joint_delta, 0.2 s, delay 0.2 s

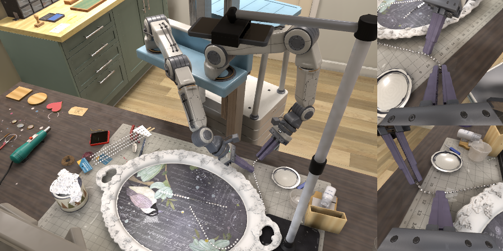R joints -61 88 40 69 46 71, 468 482 16, -40 67 -63, 86 51 0, 0. L joints 97 59 115 56 48 7, 395 480 27, 65 -28 -71, -39 -92 0, 7. Torso joints 748. Camera 1161 837 972, -52 -51 -68, -66 75 -5

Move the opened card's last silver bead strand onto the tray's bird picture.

R498509494489497510501 L411373632629312536493
